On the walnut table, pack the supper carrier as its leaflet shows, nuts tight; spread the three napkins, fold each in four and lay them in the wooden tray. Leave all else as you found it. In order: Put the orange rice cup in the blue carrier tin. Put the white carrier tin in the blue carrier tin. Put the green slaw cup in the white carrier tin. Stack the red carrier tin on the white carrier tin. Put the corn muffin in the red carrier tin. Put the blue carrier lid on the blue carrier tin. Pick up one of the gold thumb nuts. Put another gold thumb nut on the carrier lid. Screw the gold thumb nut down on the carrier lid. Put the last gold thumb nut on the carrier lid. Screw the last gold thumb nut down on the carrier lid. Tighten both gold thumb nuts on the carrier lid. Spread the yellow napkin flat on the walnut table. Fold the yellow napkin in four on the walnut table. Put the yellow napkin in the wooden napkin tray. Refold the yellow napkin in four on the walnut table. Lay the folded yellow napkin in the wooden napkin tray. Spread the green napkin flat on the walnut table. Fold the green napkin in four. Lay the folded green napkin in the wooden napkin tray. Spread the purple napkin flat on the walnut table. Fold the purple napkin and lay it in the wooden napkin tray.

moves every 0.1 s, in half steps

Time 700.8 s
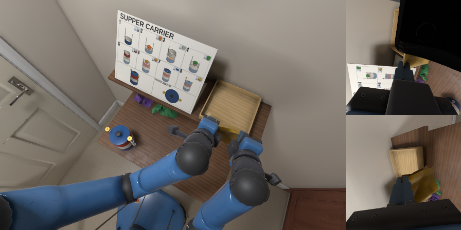C567 R564633290532564570471577443003e529666214 L538633303538564567472577443003e467657247

R517462530508502497500 L519462531508502497500
R522476539506502496500 L523476540506502496500
R525488545 L525486547
R527494550503500499500 L525494549
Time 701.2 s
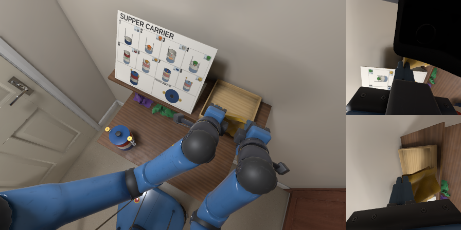C567 R568627298534560572472580446003e532662221 L542627311540560570473580447003e471653252

R528498553 L529498551
R529500551503500499500 L528500553503500499500
R529500551 L526500552
R527498550 L527498550
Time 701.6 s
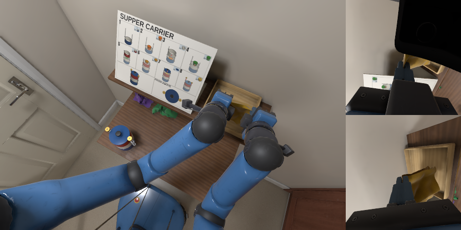C567 R574627310534559573473580447003e535658226 L549627323540559570473581448003e474649258

R527498550 L527498550501500498500
R528500553503500499500 L528500553
R528500553 L528500553
R527500550 L526498552503500499500
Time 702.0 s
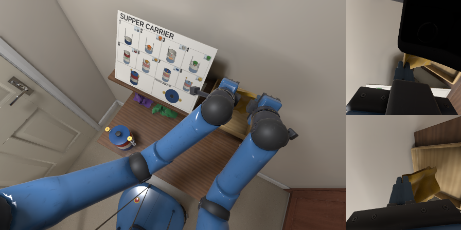C567 R581627322534559573473581448003e538654232 L555627335540559570473581448003e477643264

R527498550501500498500 L527498550
R527498550 L527500550
R525504547503500499500 L525504547501500498500
R522508539 L522508539
